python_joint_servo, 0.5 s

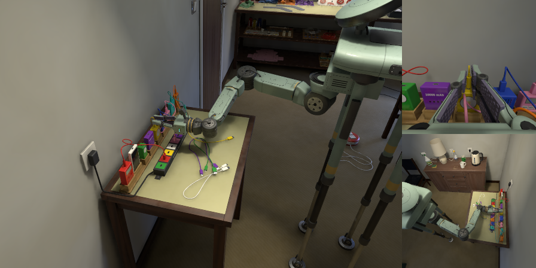R joints 14 93 -106 103 -3 -78 -75, 870 336 127, 98 19 -2, 19 -98 2, 10. Torso joints 603. Base. Camera 200 1275 872, 35 -73 -58, -90 -43 0
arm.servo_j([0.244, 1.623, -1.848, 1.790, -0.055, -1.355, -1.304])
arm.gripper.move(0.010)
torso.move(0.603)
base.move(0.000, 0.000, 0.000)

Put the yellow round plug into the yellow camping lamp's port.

arm.servo_j([0.238, 1.599, -1.865, 1.775, -0.068, -1.349, -1.291])
arm.gripper.move(0.000)
